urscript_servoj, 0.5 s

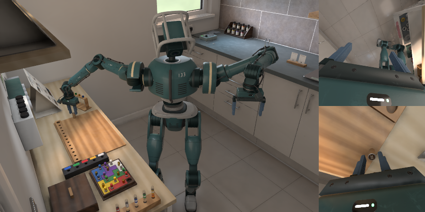R joints 77 127 -122 65 -61 57 -62, -60 -737 57, 0 0 -100, -18 -98 0, 36. L joints -1 116 17 113 120 -93 28, 345 380 355, 0 0 -100, 0 -100 0, 110. Torso joints 381. Base. Camera 1408 141 1013, -85 -14 -51, -14 99 -4
servoj([1.3501, 2.2082, -2.1366, 1.1337, -1.0645, 0.9862, -1.0892]) # right
rq_move(173) # right
servoj([-0.0221, 2.0258, 0.2975, 1.9685, 2.0944, -1.6234, 0.4869]) # left
rq_move(0) # left
set_torso([0.381])
set_base([0.000, 0.000, 0.0000])

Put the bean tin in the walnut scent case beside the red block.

servoj([1.3760, 2.1955, -2.1713, 1.1189, -1.0620, 0.9695, -1.0935]) # right
set_base([0.000, 0.000, 0.0001])
